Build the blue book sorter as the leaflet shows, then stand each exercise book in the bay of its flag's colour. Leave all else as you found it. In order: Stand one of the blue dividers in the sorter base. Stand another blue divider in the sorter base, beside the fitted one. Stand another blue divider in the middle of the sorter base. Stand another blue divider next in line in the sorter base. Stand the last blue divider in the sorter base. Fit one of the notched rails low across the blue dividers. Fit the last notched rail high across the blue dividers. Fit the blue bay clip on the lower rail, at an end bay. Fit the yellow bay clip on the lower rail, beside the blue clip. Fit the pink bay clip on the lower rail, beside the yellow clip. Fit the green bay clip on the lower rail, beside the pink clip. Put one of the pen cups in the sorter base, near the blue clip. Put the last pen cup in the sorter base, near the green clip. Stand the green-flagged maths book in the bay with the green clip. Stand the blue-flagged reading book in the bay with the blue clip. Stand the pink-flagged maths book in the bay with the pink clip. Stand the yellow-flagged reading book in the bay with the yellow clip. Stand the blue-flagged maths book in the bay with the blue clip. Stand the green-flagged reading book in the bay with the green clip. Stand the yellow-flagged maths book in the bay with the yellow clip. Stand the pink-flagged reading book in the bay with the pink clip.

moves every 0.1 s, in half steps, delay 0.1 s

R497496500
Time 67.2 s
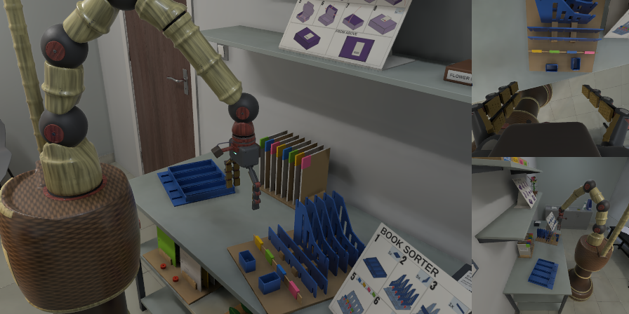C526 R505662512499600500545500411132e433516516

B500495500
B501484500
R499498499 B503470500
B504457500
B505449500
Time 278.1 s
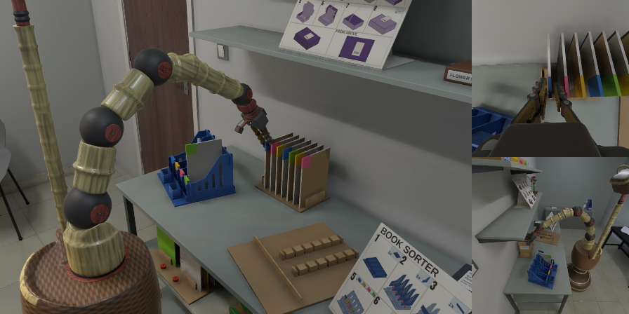C526 R532675637540585534564500423013e440571541

hold
hold
hold
hold
R497470497
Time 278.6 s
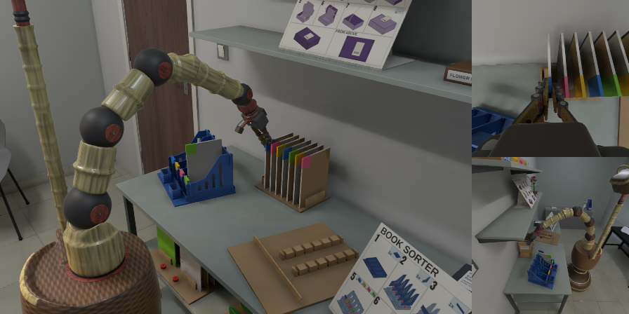C526 R533675637540585534564500423006e440571541

R497442497
R493410495
R486396491
R471390483500502500500
R454398476500504500500
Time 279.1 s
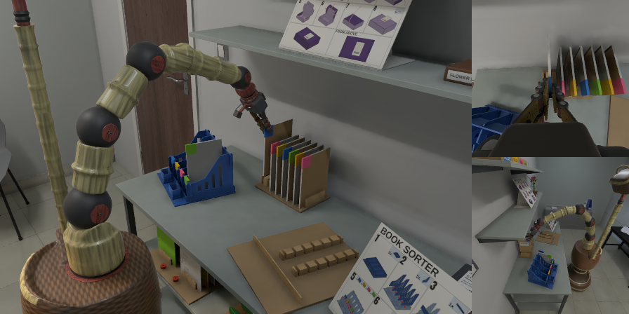C526 R531656636540585533564500423006e436566537

R435412470500504500500
R421424466500506500500
R409440461500506500500
R404450460500506500500
R403452467500506503500
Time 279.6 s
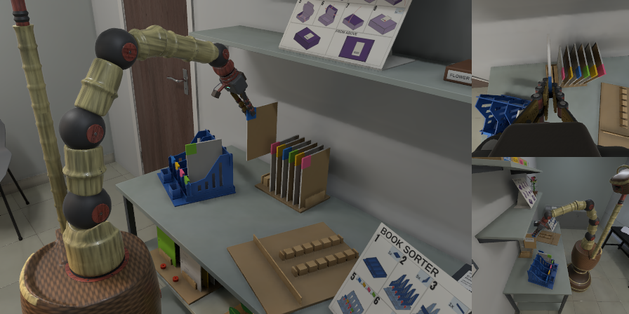C526 R508635627543585532560500420006e418554521

R401450476500506503500
R399448486499506501500
R400446496499506501500
R401442506
R403442515501504501500
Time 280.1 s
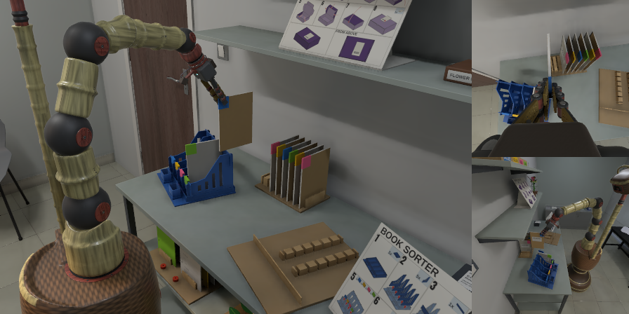C526 R484623624544585529555500417006e407550512

R403446523501506501500
R399454529500506500500
R398470536500504500500
R397486541501504501500
R399508546501506501500
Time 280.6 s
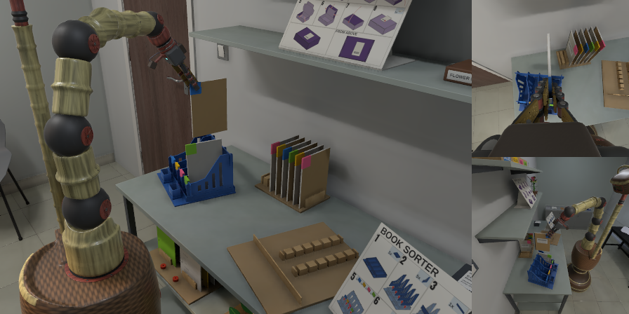C526 R458612632545585527551500414006e401548510

R403526547501506501500
R410546549500506500500
R415552549501506501500
R420558548501504501500
R421558547501504501500
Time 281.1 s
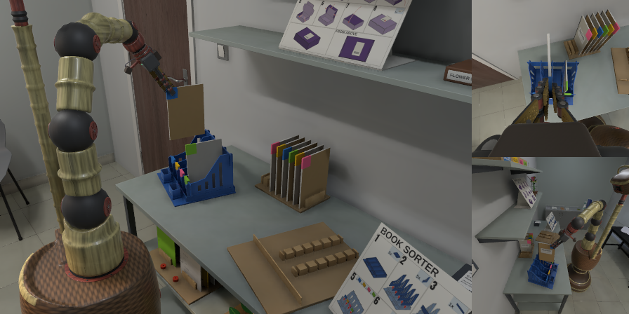C526 R431624647547585524546500411006e397552525

R421560547501506501500
R420560548500506500500
R421558547500504500500
R427556542501504501500
R449550527
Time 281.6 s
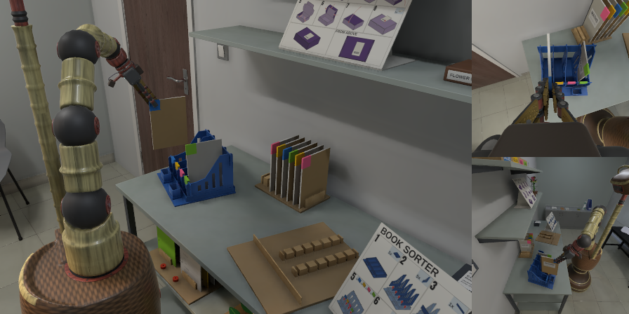C526 R411641660548585521541499409006e390560542

R472542514503502500500
R490528504
R497514497
R499502496
hold
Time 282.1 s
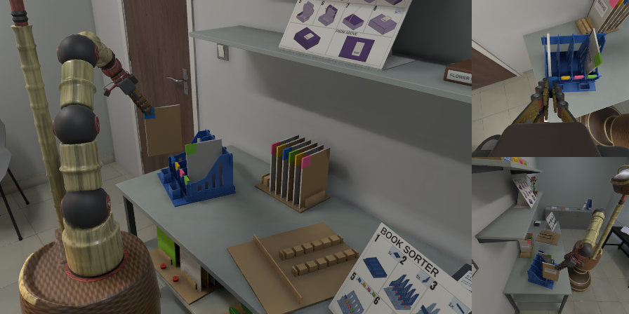C526 R407649662548585521540500408006e388563546

R499496499
R499496499
hold
hold
hold
hold
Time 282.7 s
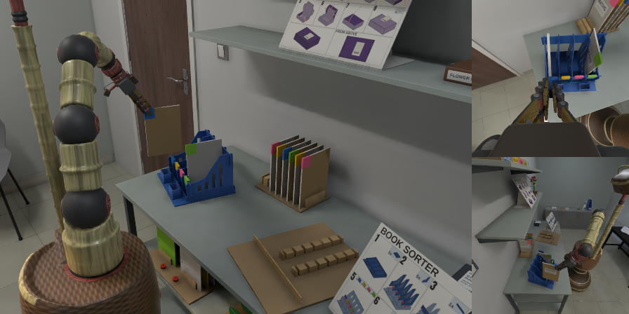C526 R407649662548585521540500408006e388563546

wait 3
R518496505
R540496515
R561498523499500499500
R572498526500498497500
R576498528
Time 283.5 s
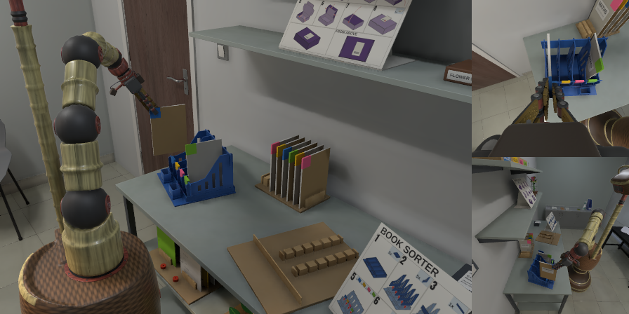C526 R417649666548585520540499408006e392565550

R574496528
R565504525500500497500
R553512520
R529526511
R507536502
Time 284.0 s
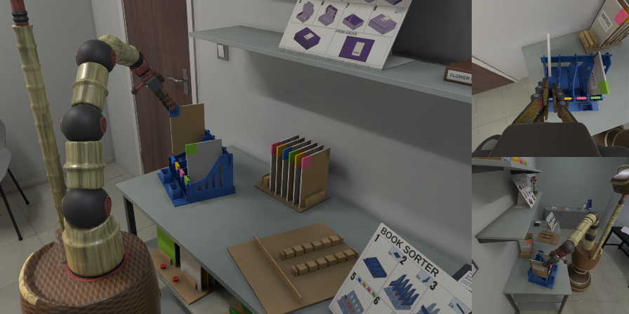C526 R433651673548585520540499409006e397568556

R496550498500498497500
R491556502497498497500
R489560512493500498500
R489558521490500495500
R491550519490500495500
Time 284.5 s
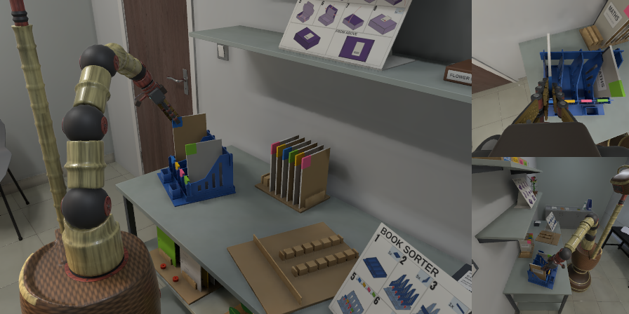C526 R433665676550585519541496409006e397574562

R491536511494500497500
R496522501
R499516496
R499508496
R499502499
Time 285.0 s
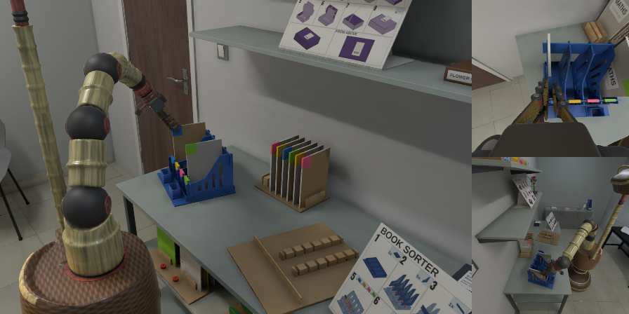C526 R432676679552584514541490409006e396580569

hold
hold
R499502496500500500510
R500502494500500500507
hold
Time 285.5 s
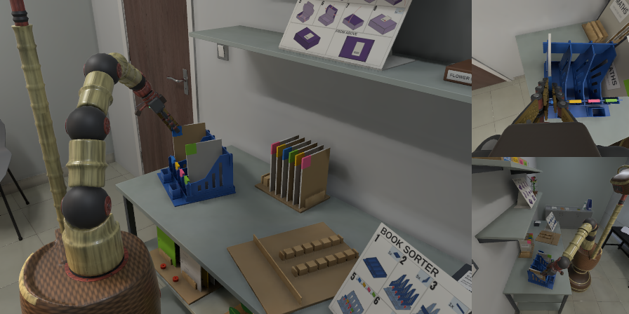C526 R432676679552584515541491409006e396581569

hold
hold
hold
hold
hold
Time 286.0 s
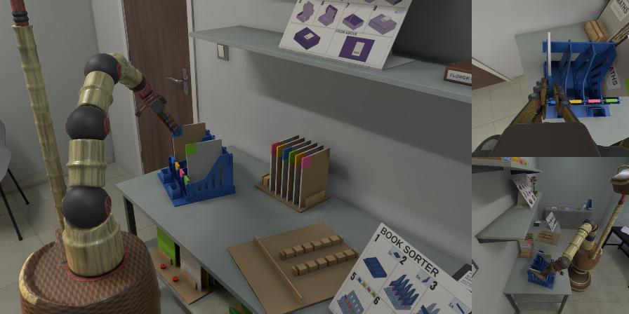C526 R432676679552584514541491409013e396581569

hold
R499474499
R500446497
R503418494500500500500
R513406488500500500504
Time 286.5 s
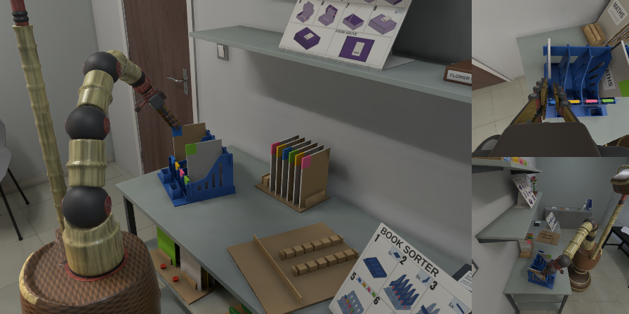C526 R432670679552584514541490409013e396579568

R539418478501498501500
R568444465501496501500
R590470456503494500500
R594486455504494502500
R594492452503494500500
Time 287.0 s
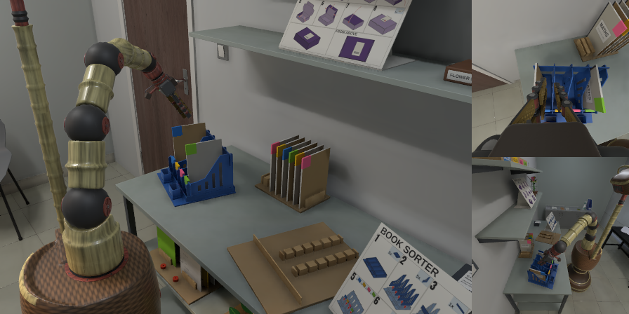C526 R448655672550585518544493411017e402570558

R594494452503494500500
R594496452
R594494452500496500500
R594496452500496500500
R597494453501496499500
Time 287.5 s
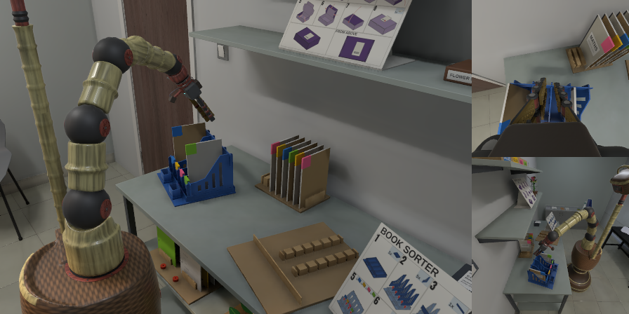C526 R474654660548585521549494413017e411565548

R596494451501496499500
R594494452500496500500
R594494452500496500500
R596496451501494499500
R596498451503494500500
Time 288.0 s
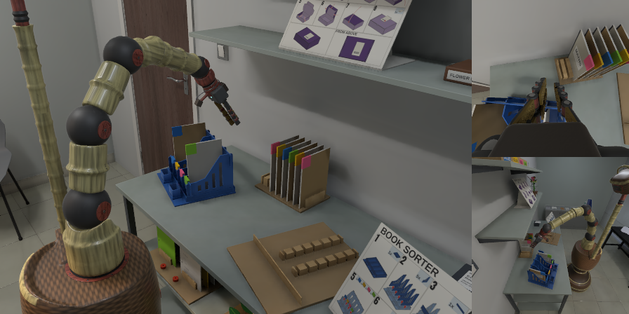C526 R500654648547585524552496415017e421563541

R594498452503494500500
R594504452503492500500
R593510454503490500500
R590512456503488500500
R583514460503488500500
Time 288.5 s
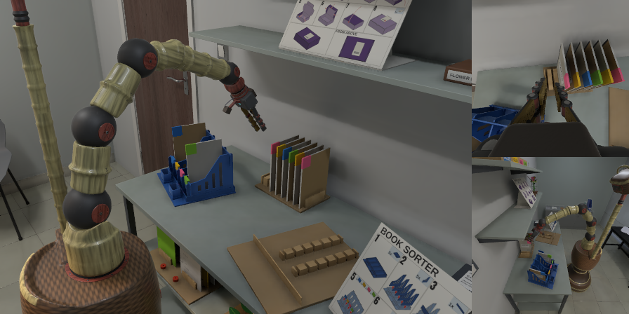C526 R528657635543585531560499420017e434565536

R561514469501492499500
R538518479500496500500
R516514488500498500500
R503510494
hold
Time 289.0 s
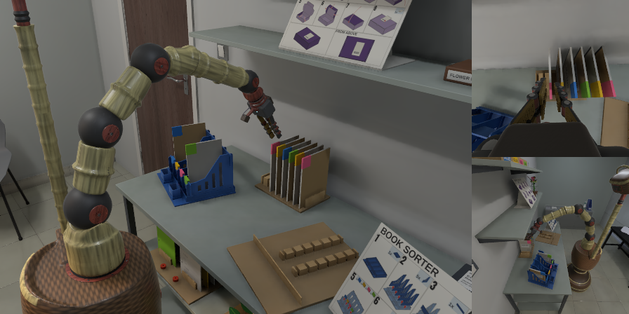C526 R538662630541585533564500423017e440567536

hold
R500496497
hold
hold
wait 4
R497496497
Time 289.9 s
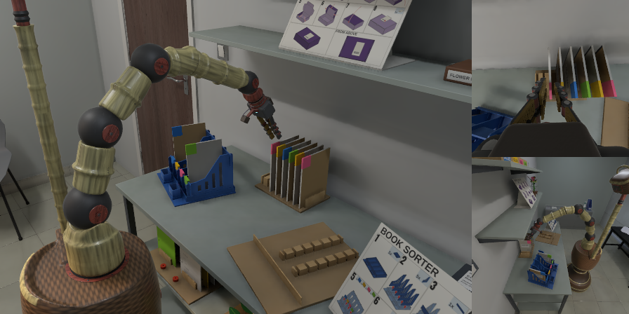C526 R538662630541585533564499423017e440567536

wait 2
R499496496
hold
R499504496
R499520496
R497536497
R497544497
R499540499
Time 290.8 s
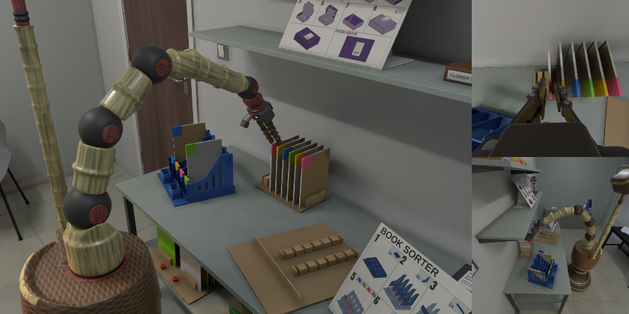C526 R538668630541585533563500423017e441568537

R499530496
R499516496503500500483
R499506496
hold
R499498499
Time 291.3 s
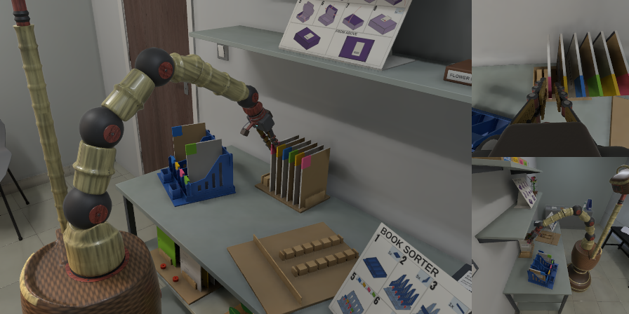C526 R538675630541585534563500423017e442571538

hold
hold
hold
hold
hold
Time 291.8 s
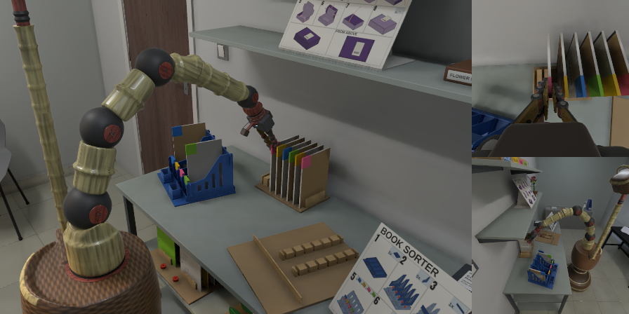C526 R538675630541585534563500423006e442571538

R499470496
R499442496
R493410495
R486396494
R469390490500498500500
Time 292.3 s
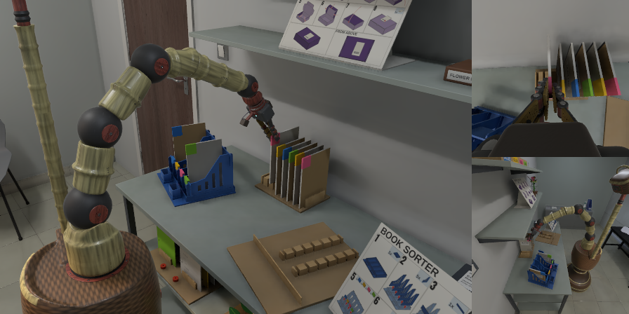C526 R537662630541585534564500423006e440567536

R451398485
R429414478
R413428476
R405436478
R400442482
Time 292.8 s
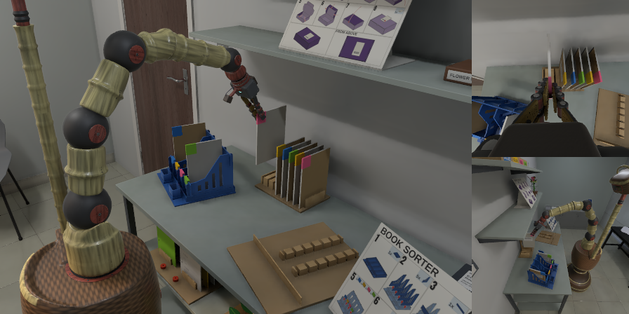C526 R520639625541585534564500423006e426557525

R400446488500504500500
R398448495500506500500
R397448502500506503500
R396448507500508503500
R396448510501510501500
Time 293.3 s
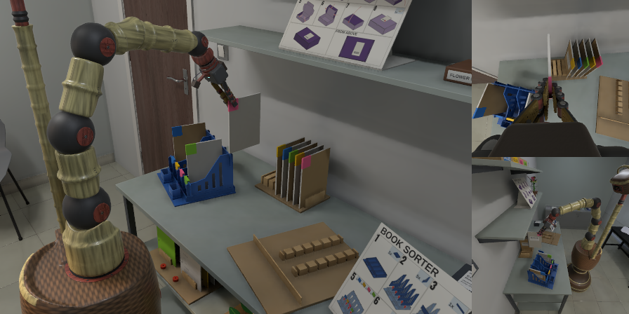C526 R493625624542585532561500421006e410550514

R395454512500510500500
R393462510499510501500
R390470510500510503500
R388480510501510501500
R385488507501510501500
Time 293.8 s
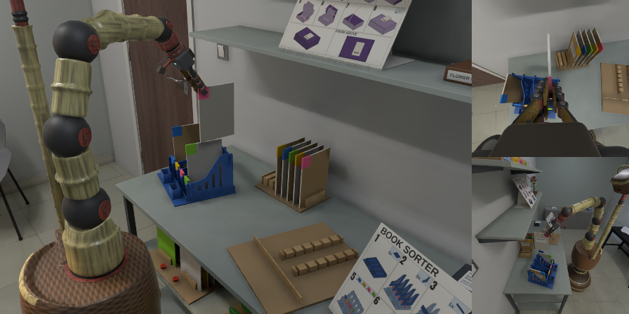C526 R462615628545585527552500414006e401548508

R385498504500510500500
R385506504500510500500
R389522506500510503500
R395538506500510503500
R409562504500508503500
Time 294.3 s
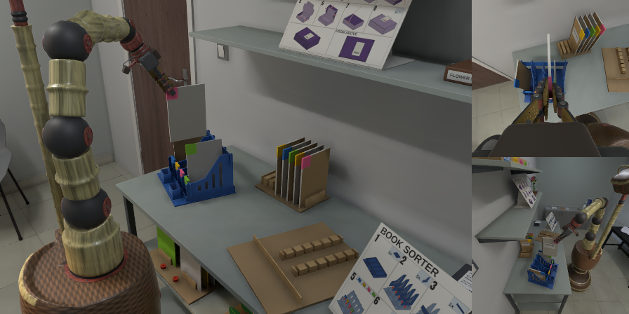C526 R436617629548585523544500410006e397548508

R426580502501506501500
R452594500
R472596499500502500500
R487582498
R494560497
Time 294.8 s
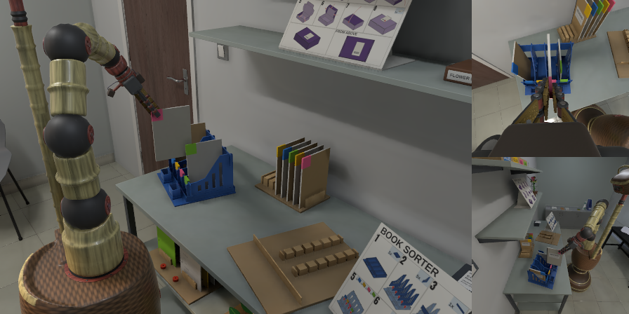C526 R421643630549585521540500408006e394551515

R499536496
R499518496
R499504496
hold
hold
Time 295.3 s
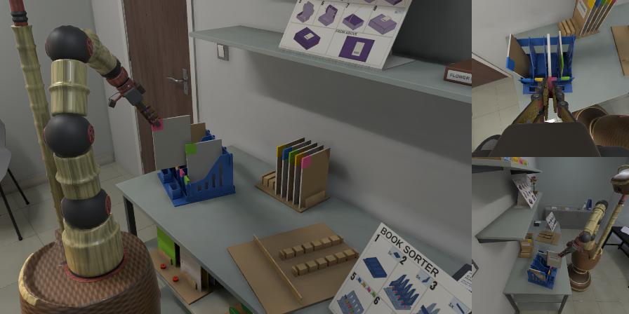C526 R421648630548585521540500408006e394552517

hold
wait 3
R519496507
R540496515
R560498524
R569498529
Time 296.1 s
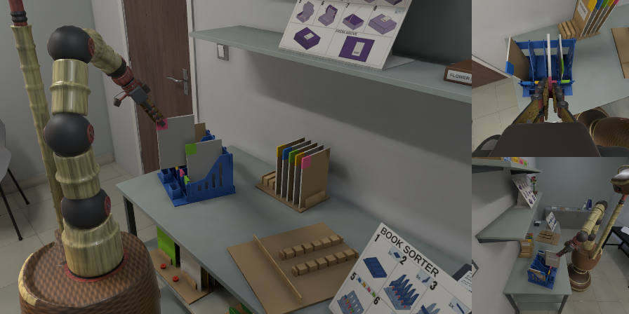C526 R429649634548585521540500408006e396553520

R575496529501498499500
R574498528500498497500
R565504525
R551514521
R528526510
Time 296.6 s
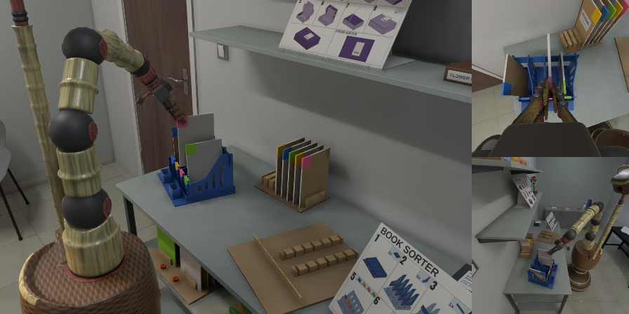C526 R447651642548585521541499409006e401556528

R507536502
R496550498499498499500
R491558502
R489562512494500497500
R489558521490500495500
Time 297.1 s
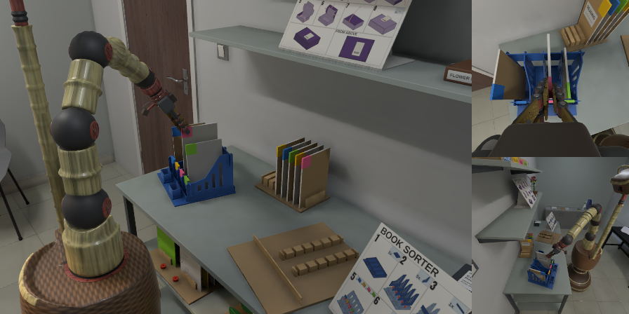C526 R447665644549585519541497409006e402560536

R491548519490500495500
R492536512494500497500
R494524503
R496518496
R499510496
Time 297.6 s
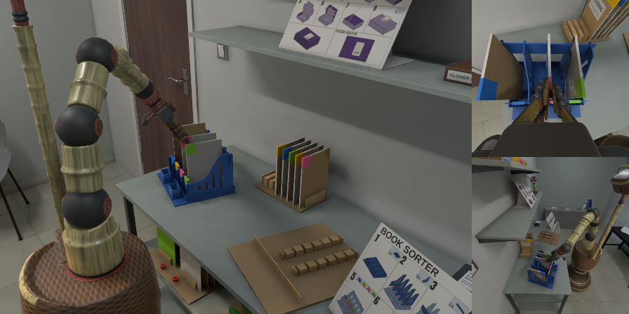C526 R446675647551585515541491409006e401564544

hold
R500502497499500501500
hold
hold
hold
R500500497499500501510
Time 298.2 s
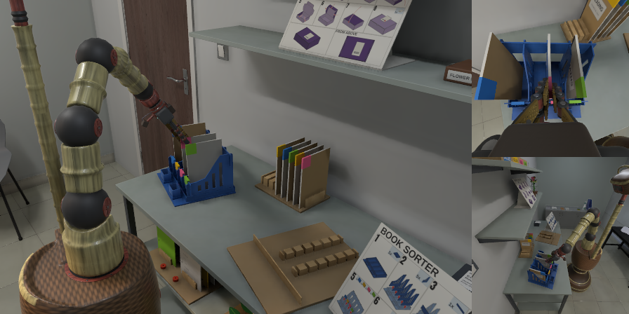C526 R446675647552584515541491409006e401565545

R500500497499500501507
hold
hold
hold
hold
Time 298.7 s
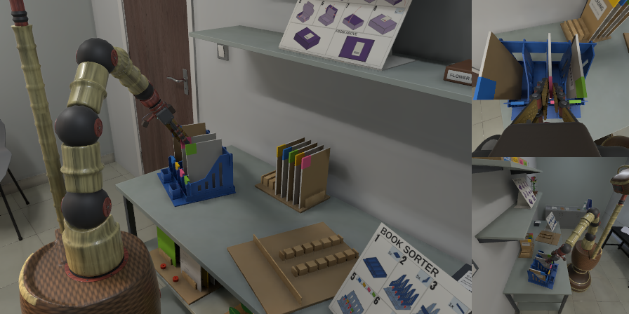C526 R446676647551585514541491409012e401565545

hold
R499494496
hold
hold
hold
R500472497
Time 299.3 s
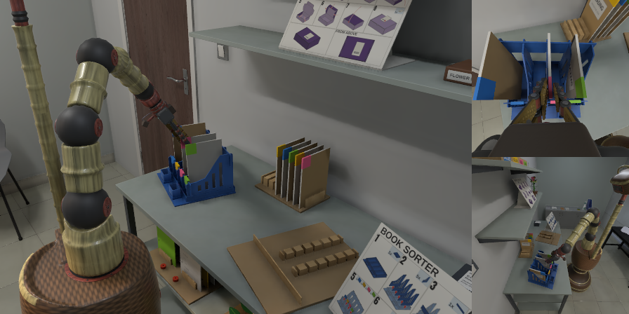C526 R446676647551585514541491409013e401565545

R502446496500500500504
R509422489
R525420483503498500500
R558442475504496502500
R588476466506496503500
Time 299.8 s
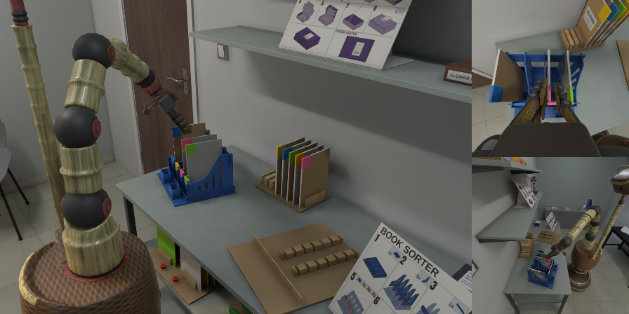C526 R450661645551585516542492410017e402560538

R604492468
R606490474503498500500
R605490476
R605488473501498499500
R605488473
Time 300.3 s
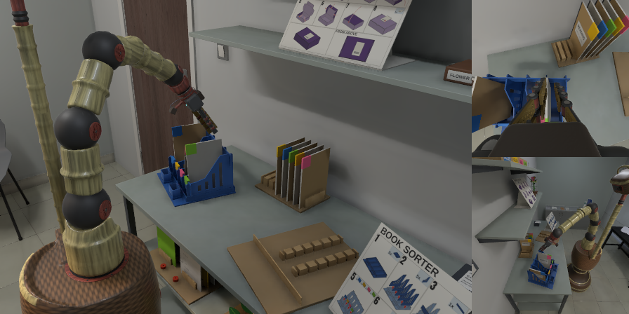C526 R478659638548585519544495411017e410558533

R606488474
R606490474501498499500
R606490474
R605488473501498499500
R605490473501496499500
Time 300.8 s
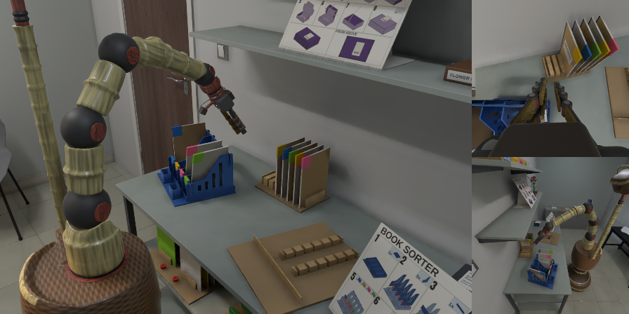C526 R507657632548585521546496411017e420560533

R605496473503492500500
R605500476503486500500
R602504475503480500500
R592508476503476500500
R570510482504480499500
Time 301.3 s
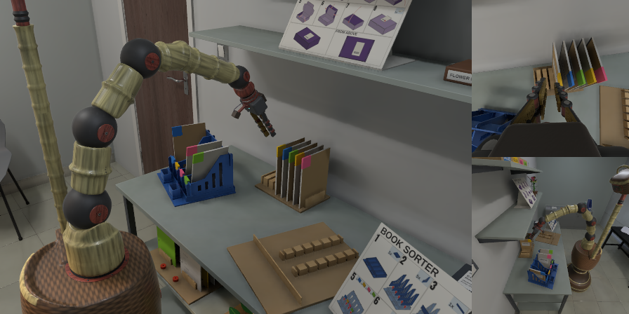C526 R535658626543586528557499418017e434563533

R543514488503488497500
R517514492501494499500
R504510496
hold
hold
